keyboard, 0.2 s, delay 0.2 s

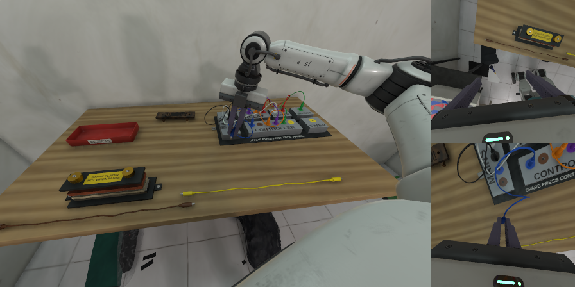R 62 325 434, -12 99 7, 93 14 -34, 12. L -449 152 60, 0 100 0, 88 0 48, 128. Base. Head -29 42. Camera 439, 0 66 75, 100 0 0

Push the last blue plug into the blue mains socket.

R> d2 r2 w23 i7 q2 l3 x12
